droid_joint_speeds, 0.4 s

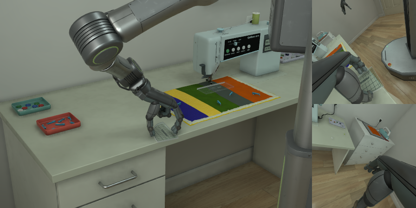R joints 9 44 116 37 -82 20, 567 -451 186, 0 0 -100, 100 0 0, 114, tips 18 -13 147, 25 124 148, 5 125 149, -15 125 145, -33 123 122. L joints -45 56 112 94 -44 -82, 162 485 20, 1 -1 -100, -51 86 -2, 61, tips 17 -16 148, 28 -94 149, 7 -95 149, -11 -48 77, -25 -47 69. Torso joints 818. Camera -1150 254 710, 90 18 -41, 20 -98 0

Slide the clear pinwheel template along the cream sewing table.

[0.00, 0.00, 0.00, 0.00, 0.00, 0.00, 0.00, 0.000, 0.000, 0.000, 0.000, 0.000, 0.000, 0.000, 0.000, 0.000, 0.000, 0.000, 0.000, 0.000, 0.000, 0.000, -0.06, -0.03, 0.06, -0.09, 0.08, 0.14, 0.48, 0.000, 0.000, 0.000, 0.000, -0.007, 0.000, 0.000, -0.004, 0.000, 0.000, 0.000, 0.000, 0.000, 0.000, 0.000, 0.000]
